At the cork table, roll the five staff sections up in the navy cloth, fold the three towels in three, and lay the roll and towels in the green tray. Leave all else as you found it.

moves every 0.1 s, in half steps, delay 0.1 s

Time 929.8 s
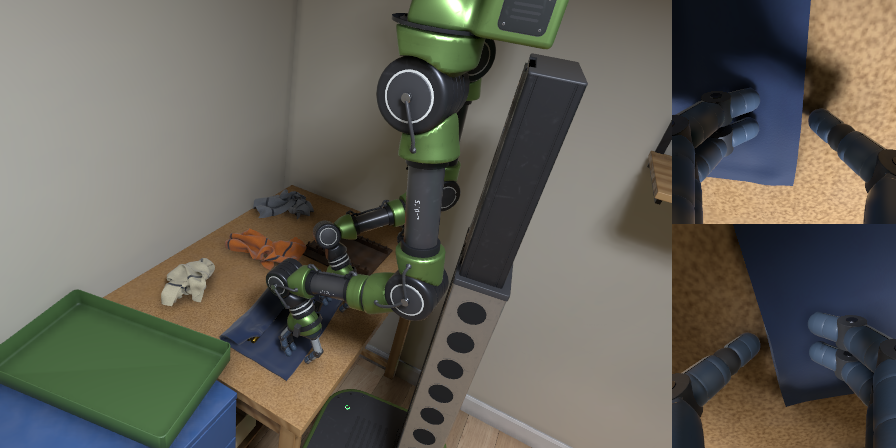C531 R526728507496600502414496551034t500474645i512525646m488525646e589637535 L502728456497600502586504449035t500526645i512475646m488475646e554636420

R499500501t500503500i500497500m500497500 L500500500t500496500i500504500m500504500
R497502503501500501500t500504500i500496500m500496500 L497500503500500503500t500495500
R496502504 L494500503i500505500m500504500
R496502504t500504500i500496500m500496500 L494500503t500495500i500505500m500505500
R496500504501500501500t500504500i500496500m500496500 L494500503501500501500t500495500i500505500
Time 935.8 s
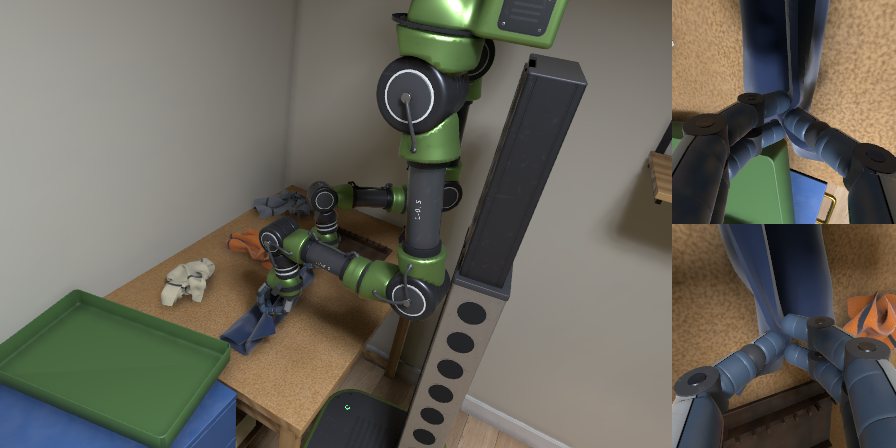C531 R502702522467593519420462547000t500492646i512507647m488507647e591637535 L478702470467592519580538453000t500509645i512495647m488495647e554636420

R470498519 L470498519
R470500519 L472500517
R473500519 L473500516
R476502516 L476500513
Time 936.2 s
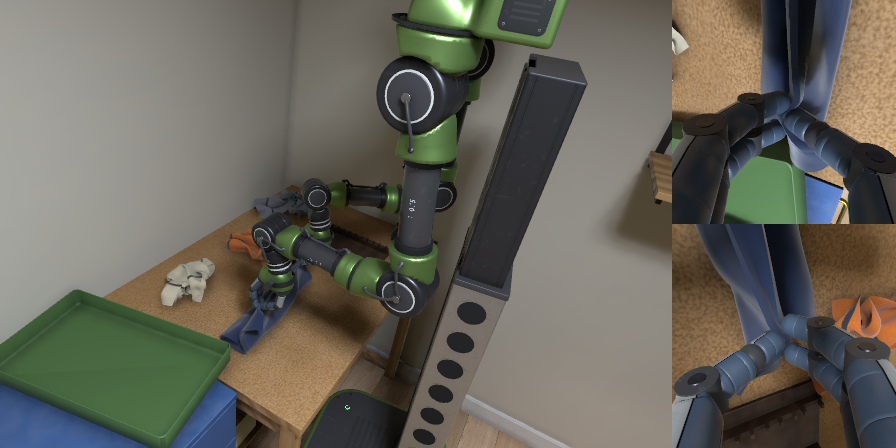C531 R496702525466592520421461547000t500492646i512507647m488507647e586637533 L473702473466592520579539453000t500509645i512495647m488495647e549637423

R484502510 L482500510
R490500507 L489500509
hold
R499498501 L499500501
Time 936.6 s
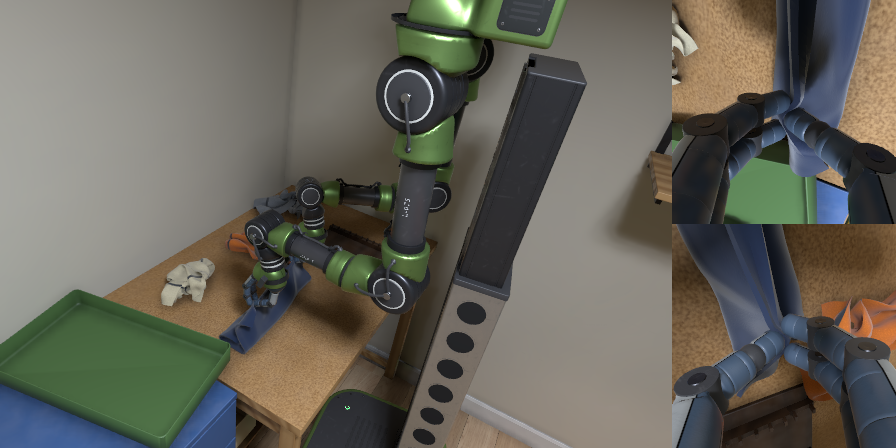C531 R493703527466592520421461547000t500492646i512507647m488507647e583638533 L469702475466592519579539453000t500509645i512495647m488495647e546637426

hold
hold
hold
R501500501 L500500500
R497500503 L499500501
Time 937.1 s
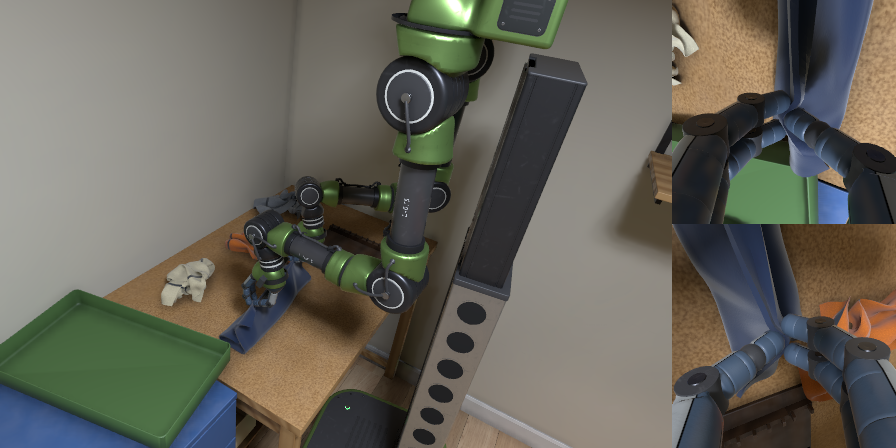C531 R492702527466592520421461547000t500492646i512507647m488507647e583638533 L468702475466592519579539453000t500509645i512495647m488495647e545637426

R493502507499500499500 L494502506
R489504509 L490502507500500497500
R483506511497500497500 L484504510499500496500
R480506511499500496500 L482506510
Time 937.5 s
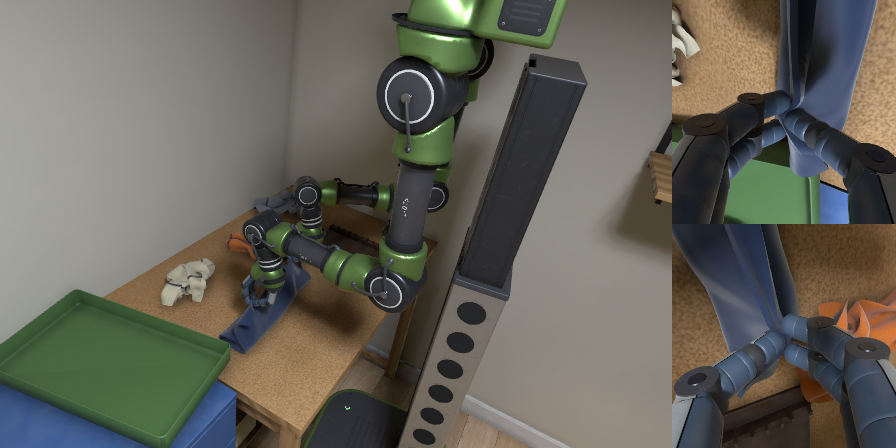C531 R491703528467592520421461547000t500492646i512507647m488507647e581638533 L467703476467592520579539453000t500509645i512495647m488495647e544637427

R479508513499500496500 L480508511497500497500
R482508513499500496500 L482510510497500497500
R480510514497500497500 L483510511497500494500
R482510513496500496500 L483510511
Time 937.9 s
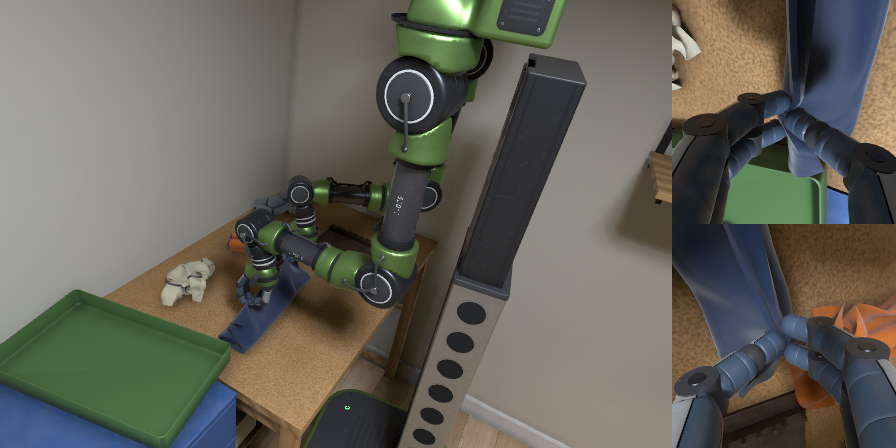C531 R487705530469593518420464548000t500492646i512507647m488507647e575637532 L463705478469593518580536453000t500509645i512495647m488495647e538638430

R479512513497500494500 L482512513497500494500
R480512511497500494500 L480512511497500494500
R482514513497500494500 L480514511497500494500
R483514511497500494500 L482514510497500494500
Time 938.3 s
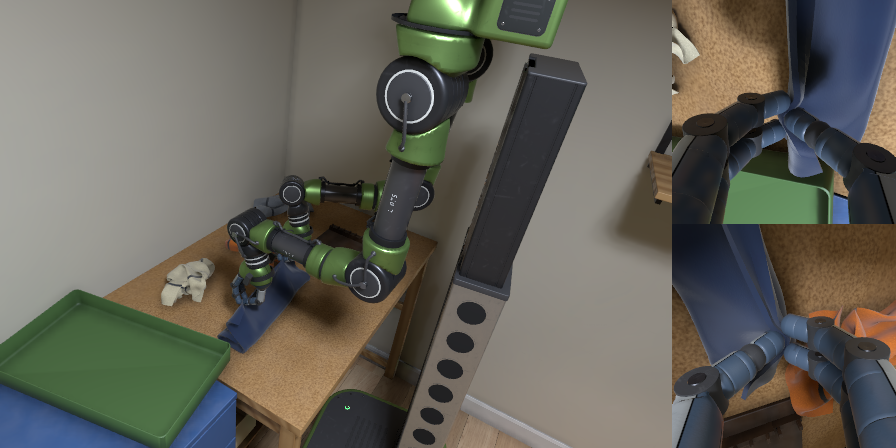C531 R483707532472595516419468548000t500492646i512507647m488507647e569637533 L460707480473595517582532452000t500509645i512495647m488495647e533637434

R483514511497500494500 L482516510496500496500
R483516511497500494500 L484516510494500494500
R483516511496500493500 L484516510496500493500
R484518510496500493500 L484518510496500493500
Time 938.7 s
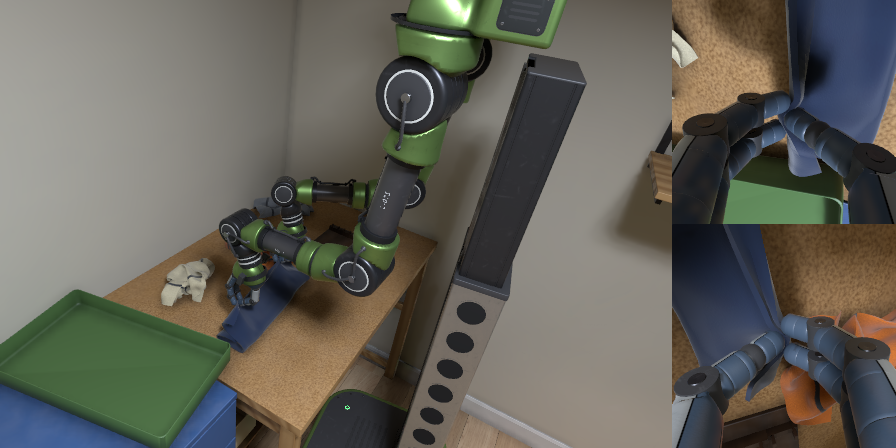C531 R480710534476596514417472549000t500492646i512507647m488507647e563636533 L457710482476596514583528451000t500509645i512496647m488495647e527637438

R484518510496500493500 L484520510496500493500
R487520510496500493500 L484520510494502492500
R487518510496500493500 L487518507496502493500
R490516507496500493500 L489514506496500493500
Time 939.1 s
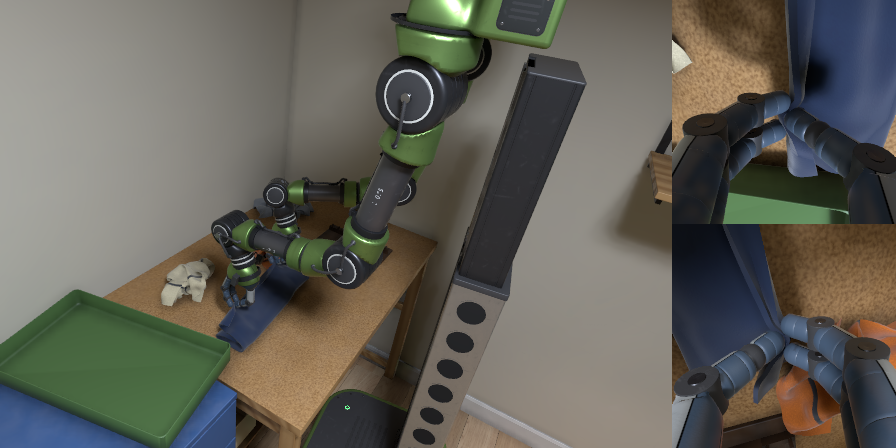C531 R478713536480597512416476549000t500492646i512507647m488507647e559635534 L454713484480597512584523450000t500509645i512496647m488495647e522636441

R493512504497500494500 L494512503
R497508503 L497508503
R499504501499500499500 L499504501499500499500
hold
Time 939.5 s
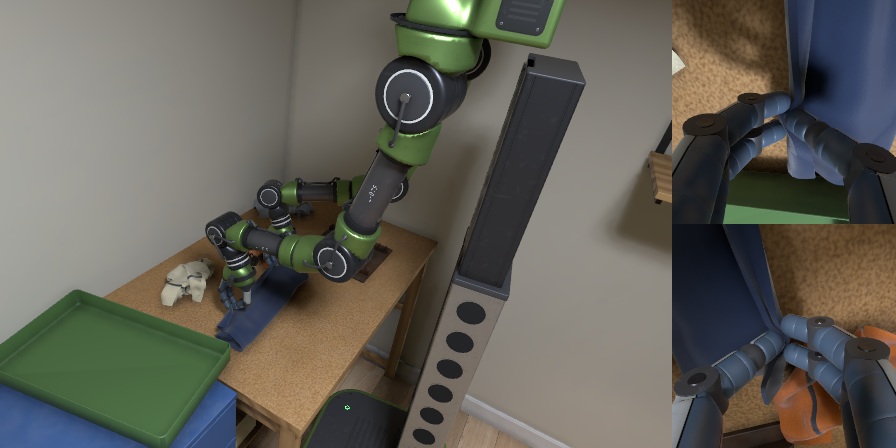C531 R476716537483598510416480550000t500492646i512507647m488507647e554634534 L453716485483598510584520450000t500509645i512496647m488495647e518635443

hold
hold
hold
R501500501 L500500500
R500502503499500499500 L500502500499500499500
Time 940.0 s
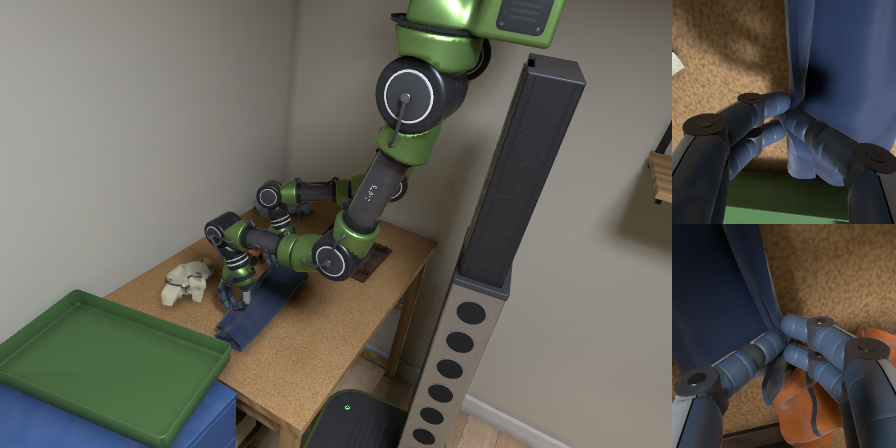C531 R476716537483598510416481550000t500492646i512507647m488507647e553634535 L452716485483598510584519450000t500509645i512496647m488495647e517635444

R496508504497500494500 L497508503497500494500
R493512504496500493500 L494514503496500493500
R492518506496500490500 L492518506496500490500
R494522506494500489500 L493520504494500489500
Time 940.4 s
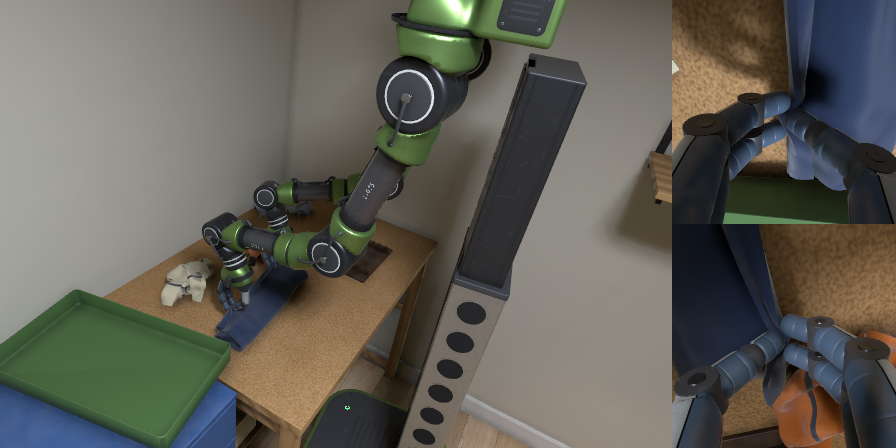C531 R475718537486599508415484550000t500492646i512507647m488506647e550633535 L452718485486599508585516450000t500509645i512496647m488495647e515634445

R496522504494500489500 L494522503493500487500
R499522501493500490500 L500522500493500490500
R503522500493500490500 L501520499494500492500
R504518499494500492500 L504518499494500492500
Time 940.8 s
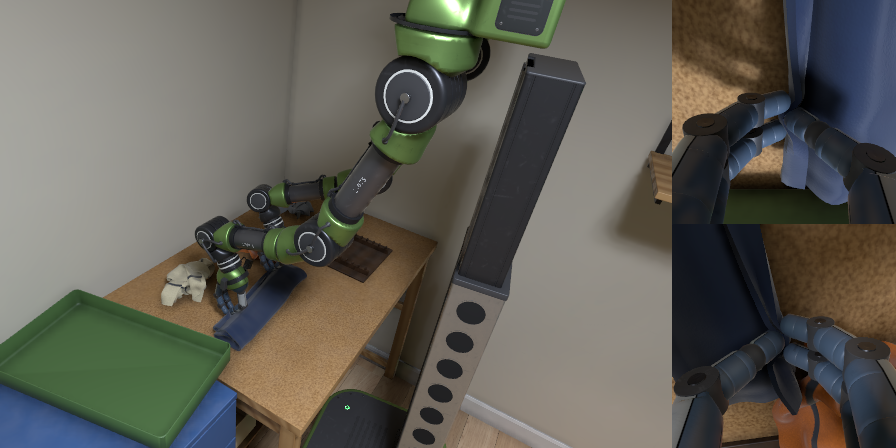C531 R474722538493600504414491551000t500492646i512506647m488506647e543630536 L451722486493600504586508449000t500509645i512496647m488496647e508631450

R504514499496500493500 L504514499
R504510499
L504504499499500499500
R506504500 L501502499
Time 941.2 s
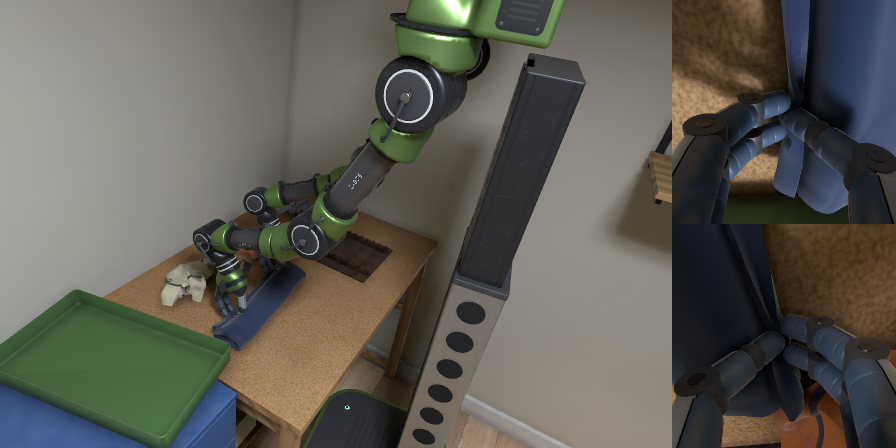C531 R474724538497600502414496551000t500492646i512506647m488506647e537627537 L451724486497600502586504449000t500509645i512496647m488496647e504629452

hold
hold
hold
R507502499501500501500t500523487i500484491m500483491 L506500497501500501500t500481490i500517491m500514492
R510502499503500503500t500508494i500496496m500496496 L507500496501500504500t500494496i500503496m500502497
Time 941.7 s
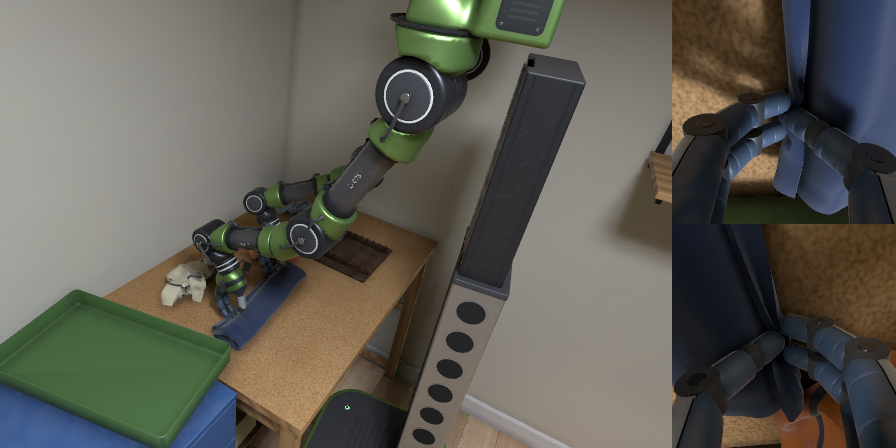C531 R474724538497600502414496551000t500492646i512506647m488506647e537627537 L451724486497600502586504449000t500509645i512496647m488496647e503628453

R507502499504500507500t500491498i500511499m500511499 L506500497503500506500t500509500i500487499m500487500
R506502500504500507500t500484500i500516500m500516500 L501498499504500507500t500515501i500482499m500482500
R501500501504500507500t500482502i500517501m500516501 L499498501504500507500t500518502i500482500m500482500
R500502503504500507500t500483502i500510501m500510501 L499500501504500507500t500515502i500490501m500490501
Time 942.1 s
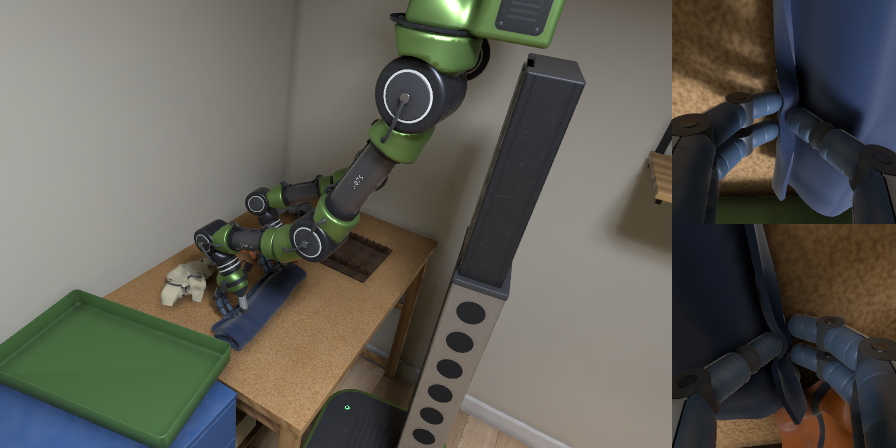C531 R474724538494600503414493551010t500487643i512515646m488515646e540628537 L451724485494600503586506449011t500514644i512486646m488486646e505630451

R497502503504500507500t500487501i500503500m500503500 L496500504504500507500t500510501i500497501m500497501
R496504504504500507500t500490501 L493502504504500507500
R493506504504500507500t500494501m500499500 L492504506504500507500t500505501m500501500
R493510504504500507500t500504500i500496499m500495499 L492508506504500507500
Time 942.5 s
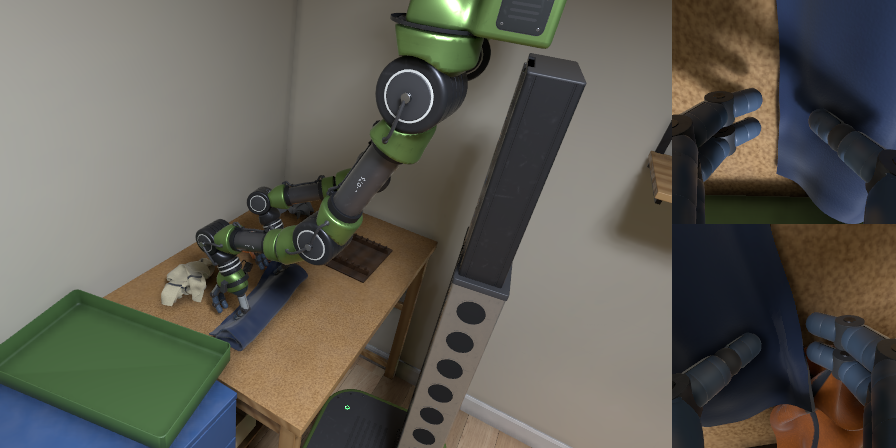C531 R473724538490599505415489551032t500474644i512524647m488523647e541629537 L450724486491599505586511449033t500527645i512477647m488476647e507630450

R492512506506500508500t500513497i500491497m500490497 L492508506506500508500t500502501
R493512507506500508500t500519494i500486496m500486495 L492510506506500508500t500500501
R492508506506500508500t500513496i500490497m500490497 L492508506504500507500
R492504506504500507500t500504500i500496500m500496500 L492506506504500507500t500498500
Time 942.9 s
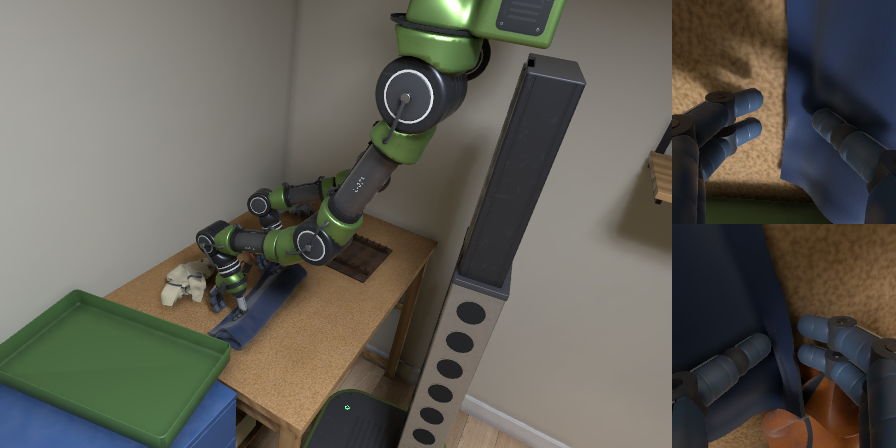C531 R471726540486599509415484550007t500488641i512513643m488512643e541629536 L448726487486599508585516450035t500529646i512477647m488477647e507630450

R490502504t500497503m500501502 L492502506t500497500
R492500506t500496503i500502502 L492502506
R493500504t500488504i500509503m500510503 L493500504t500497500
R494500506t500488503i500511502m500511502 L493500504t500498499
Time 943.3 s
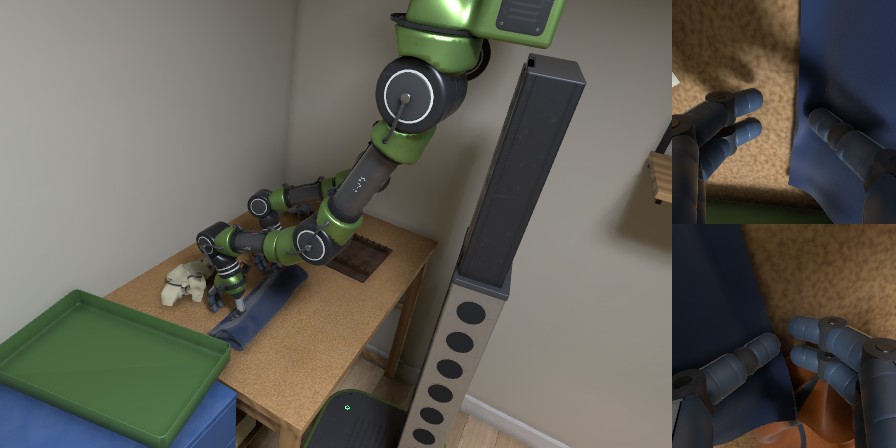C531 R470726541484598510416481550007t500488643i512512644m488512645e541629536 L446726488484598510585519450032t500526646i512477647m488477647e507630450

L496498504t500498499
R497498503 L497498503
Rt500498500m500502500
Rt500498500
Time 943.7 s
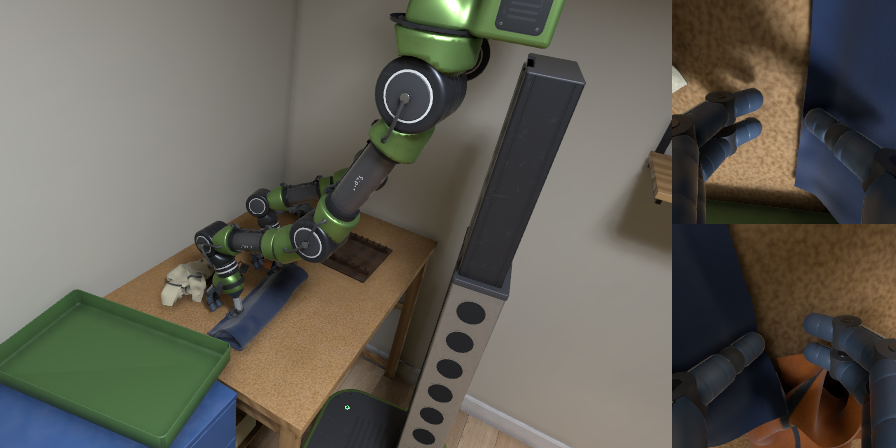C531 R469727541484598510416481550028t500477645i512522646m488522647e539628537 L445726489484598510585519450030t500524645i512477647m488477647e505630451

hold
hold
R500494500t500495500i500505500m500505500 L500496500t500504500i500496500m500496500
R499490501t500485500i500513500m500513500 L499492501t500513500i500488500m500488500
R497484503500500503500t500474499i500520500m500521500 L497486503t500520500i500480500m500480500
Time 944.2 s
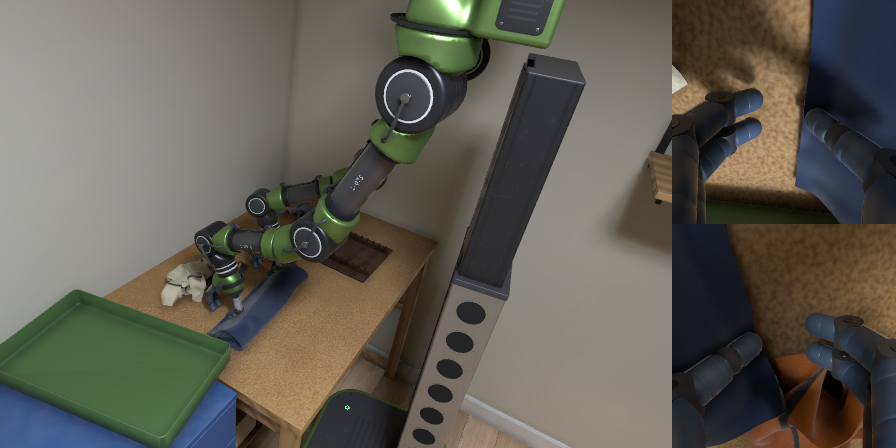C531 R468726542484598510416481550035t500473645i512525646m488525647e539628537 L445726489484598510585519450034t500526645i512475647m488475647e505629451

R496482504t500465497i500525500m500525500 L496480504500500503500t500525500i500475500m500475500
R496476504t500460495i500527500m500527500 L496476504t500526500i500473499m500473499
R497474503501500501500t500462492i500523500m500527499 L497472503501500504500t500530499i500477500m500477500
R497470503503500503500t500470492i500520500m500517500 L497470503t500529497i500480499m500480499
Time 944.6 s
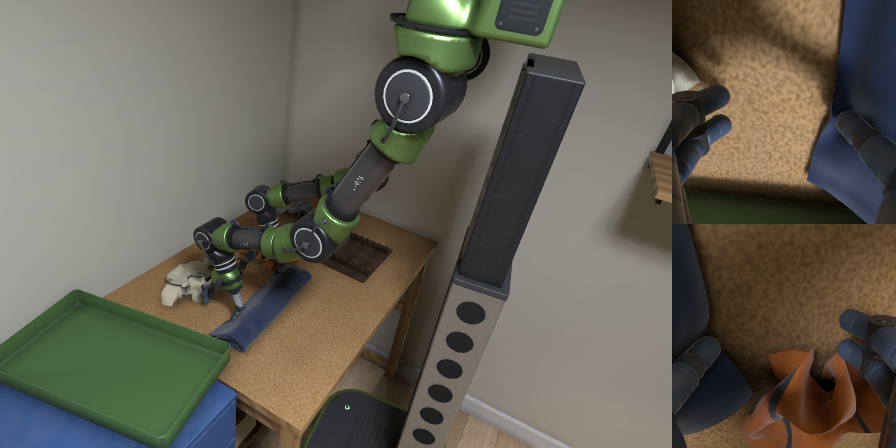C531 R467723542483598510416480550095t500439644i512551647m488551647e540628537 L444724490483598510584520450084t500551646i512450647m488450647e506630451

R497468503t500481493m500512499 L496468501503500503500t500523495i500487499m500487499
R499466501503500503500t500492498 L497466500t500514496
R499466501t500503503 L500466500503500503500m500497500
R501468499501500504500t500515508m500501500 L503466500t500494502
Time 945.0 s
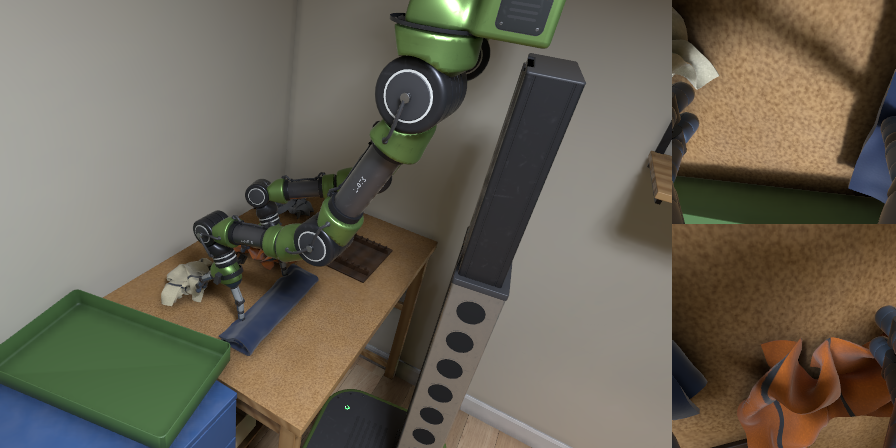C531 R466718543481598511416478550126t500409636i512571647m488570647e543630537 L443718490481598511584522450126t500581642i512430647m488430647e508631450

R506468497t500517508 L504468499t500490504i500499500
R508472494t500513505 L507472496500500503500t500491503
R511476494501500501500 L511476494
R514482491t500503501 L514482491
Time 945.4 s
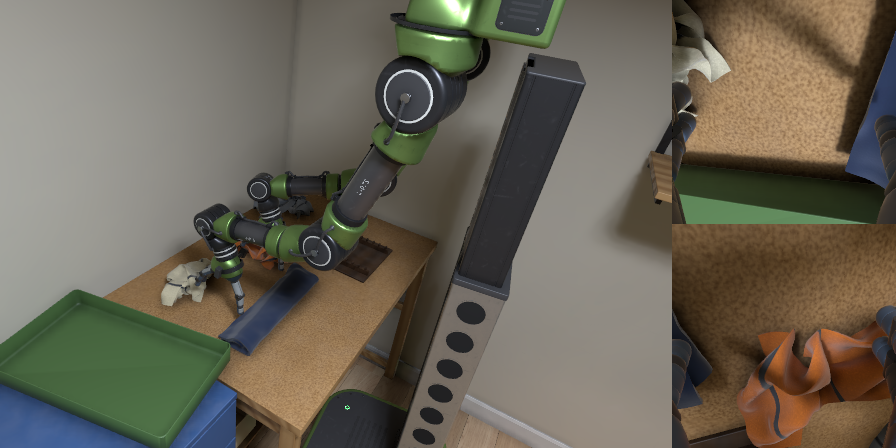C531 R467713542480597512417476550126t500425644i512571647m488571646e546631536 L443713490480597512584523451126t500574645i512429646m488429647e511632448

R517486491 L517486491501500501500t500499500
R520492489 L520492489
R521494487 L520494489
R523496486 L521496487
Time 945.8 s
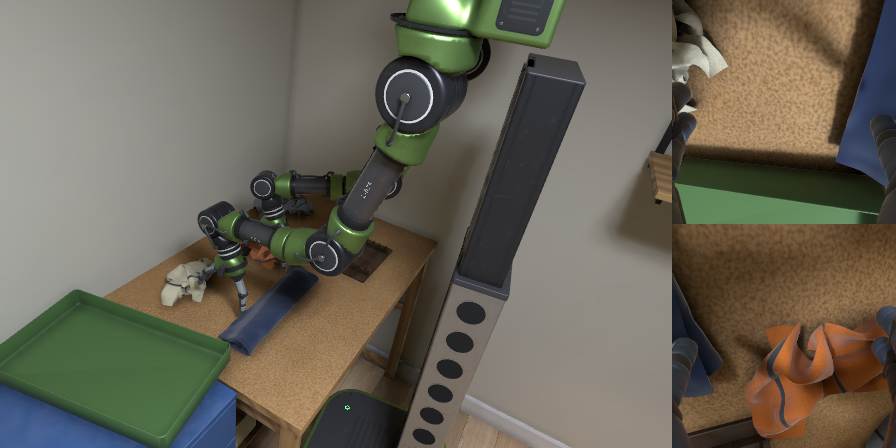C531 R469711541479597512417476550126t500428645i512571647m488571647e550632535 L446711489479597512584524451126t500572645i512429646m488429647e514634446

R524498487 L524496487
R524498487 L525496486
R525496486 L527496484
R527496484 L527498484
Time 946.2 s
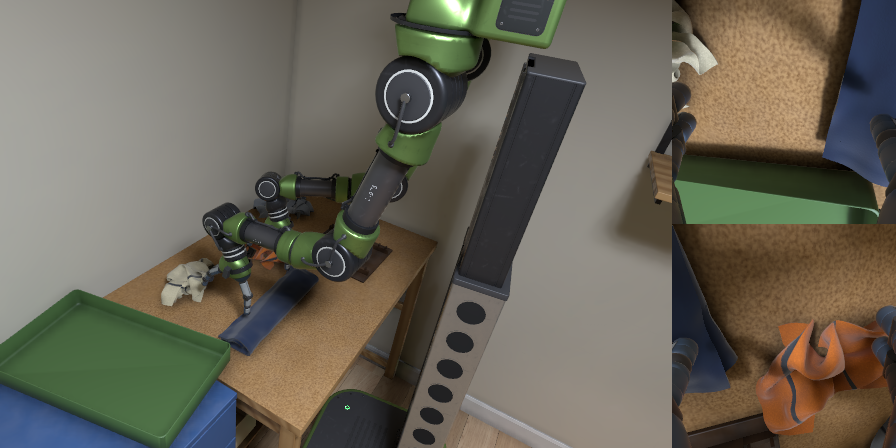C531 R473710539479597512417476550126t500428645i512571647m488571647e554634535 L449710487479597512584524451126t500572645i512429646m488429647e518635443

R527496484 L525498486
R525498486 L525498486
R525498486 L524496487
R524498487 L524498487501500501500
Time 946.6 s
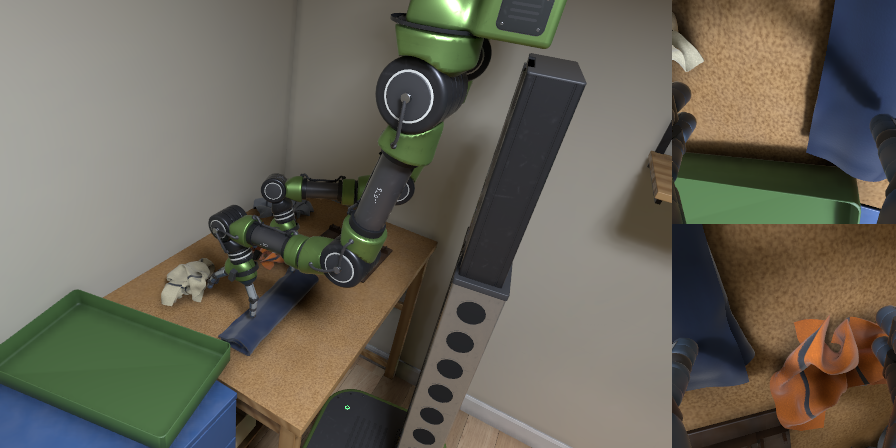C531 R477710536479597512417476550126t500428645i512571647m488571647e559635534 L453710484479597512584524451126t500572645i512429646m488429647e522636440

R524498487 L523496489
R520498489 L521498487
R520498489 L520496489500500503500
R517498491 L518498490
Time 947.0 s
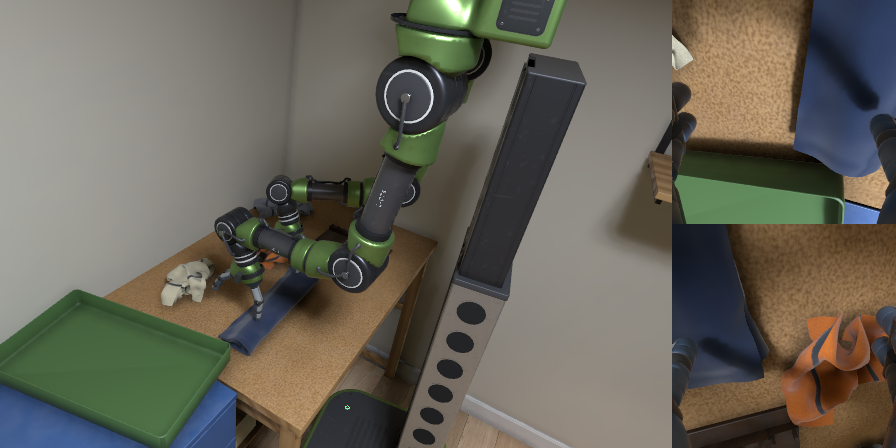C531 R481709534479597512417476550126t500428645i512571647m488571647e563636533 L457709482479597513583525451126t500572645i512429646m488429647e527637438

R514496491 L516498493
R511496494 L511496494501500501500
R510496496 L508496494
R508498497 L507498496
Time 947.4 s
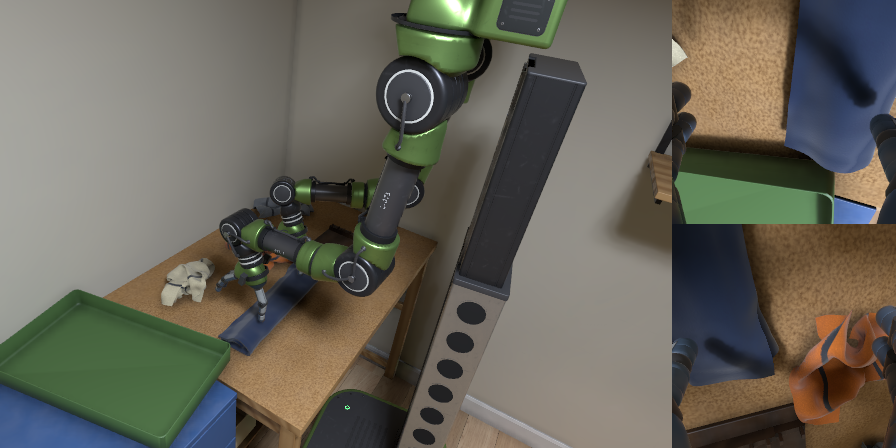C531 R483709533479597512417476550126t500428645i512571647m488571647e565636533 L460709480477596513583526451126t500572645i512429646m488429647e530637436

hold
hold
L503498500
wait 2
R506496503499500504500
